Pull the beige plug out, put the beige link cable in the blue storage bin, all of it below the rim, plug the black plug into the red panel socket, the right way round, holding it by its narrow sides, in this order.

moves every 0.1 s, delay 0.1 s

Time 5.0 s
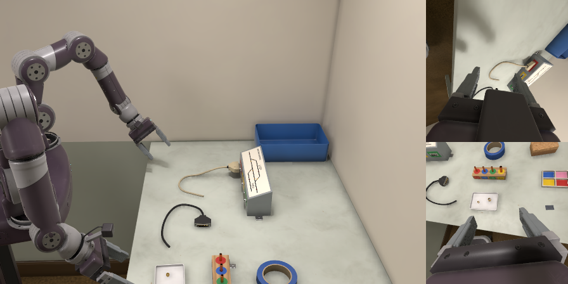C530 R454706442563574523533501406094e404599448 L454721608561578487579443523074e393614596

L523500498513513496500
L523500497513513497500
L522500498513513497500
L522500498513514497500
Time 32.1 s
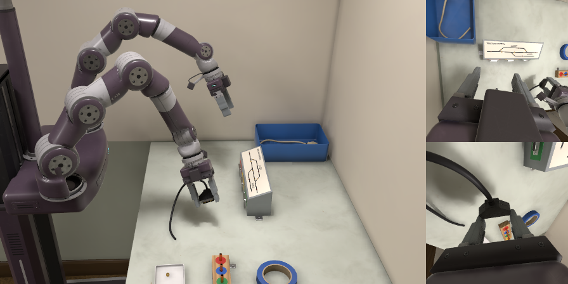C530 R501718530535588468593462499054e448609532 L518677606541589481486486402072e431597607

R505483507513499486500 L492478462492499503500
R505483507512498486500 L492479463492499502500
R505482507512498486500 L492480464492499502500
R505482507513498487500 L492481466493500502500
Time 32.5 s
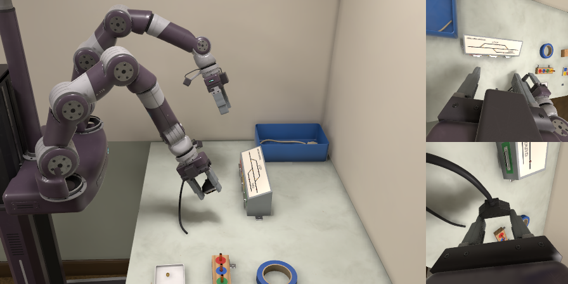C530 R504711533554583485583444492054e440604526 L515668590539588472489475404072e427594602

R505482508513498487500 L493483471494500502500
R506483509512498486500 L495486476494499502500
R506484510512498486500e480511489 L496489482e500499498
R507485511512499486500e489507493 L497492488497500501500
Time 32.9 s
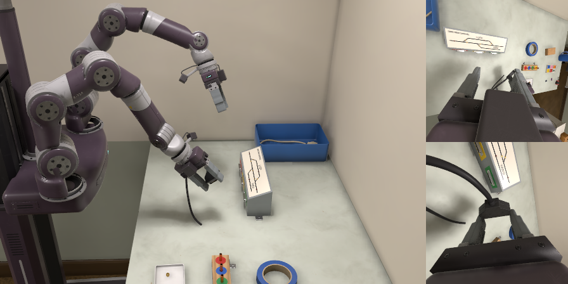C530 R506703536570571501570431482054e429606520 L513661577536586465491466406072e424592599

R508485513513499486500e498505498 L498496494
R508486515513498486500e504505501
R508486515512497486500e508506503
R508486515512498485500e510507504
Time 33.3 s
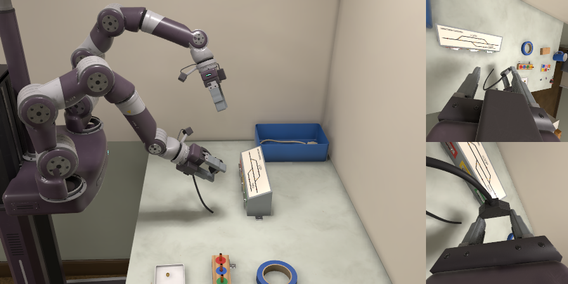C530 R510697542583554515556423470054e427609519 L512659574536586463491463407072e424592598

R507486514513498485500e508512504 Le500499500
R507486513513498485500
R507486513512498486500
R507486513512498486500
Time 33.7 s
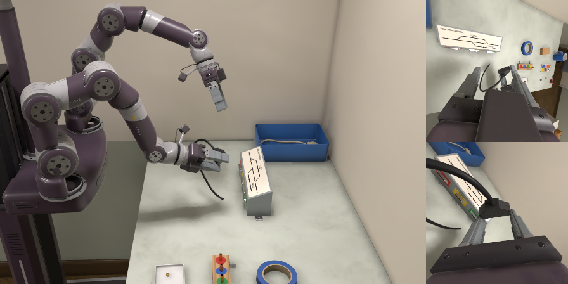C530 R514691548592531525540419456054e430613520 L512659574536586463491463407072e424592598

R507485512512498485500
R506486512512498485500
R506486512512499486500
R506486512512499486500
